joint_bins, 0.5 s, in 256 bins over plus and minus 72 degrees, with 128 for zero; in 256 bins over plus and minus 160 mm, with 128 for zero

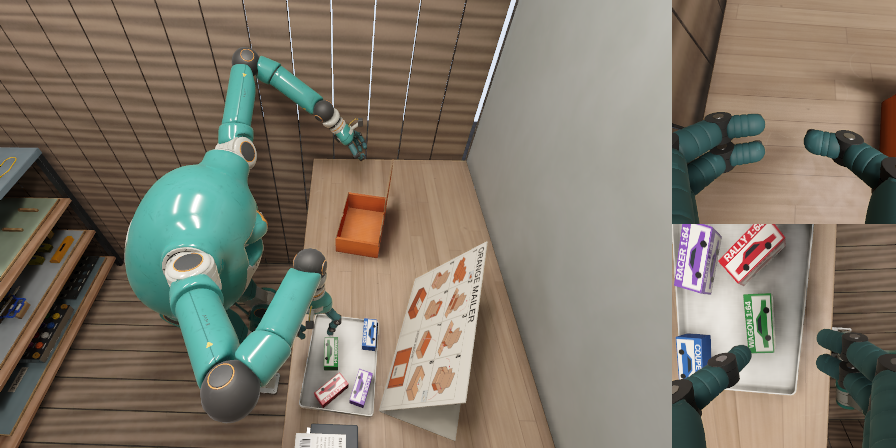R joints 114 88 -82 139 -80 92 73, 346 -266 130, 2 -19 -98, -100 -3 -2, 53, tips 0 -36 146, 12 34 146, -12 35 146. L joints 51 126 -50 124 -98 24 -47, 479 459 133, 64 0 -77, 1 -100 1, 28, tips 0 23 130, 12 -22 130, -12 -22 130. Torso joints 419. Base. Camera 421 -687 1030, -3 66 -75, 100 4 -1

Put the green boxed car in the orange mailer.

121 122 125 113 119 125 118 107 128 128 128 128 128 128 128 128 128 128 128 128 128 128 128 128 56 128 128 128 128 128 128 128 128 128 128 128 128 128
